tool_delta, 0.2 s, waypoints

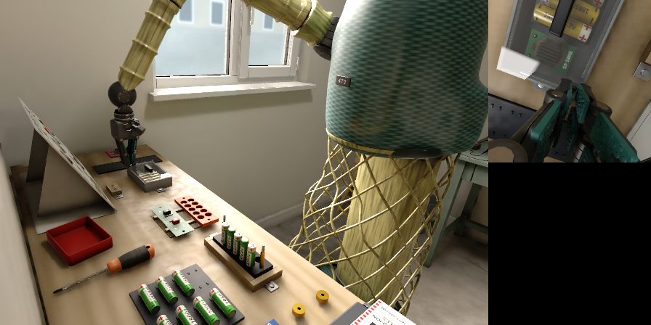R -386 427 1011, -1 100 1, -72 0 -70, 7. Base. Camera 484, 2 38 93, 100 -6 0

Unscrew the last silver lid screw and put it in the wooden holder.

R502506500499500442493 B500500500
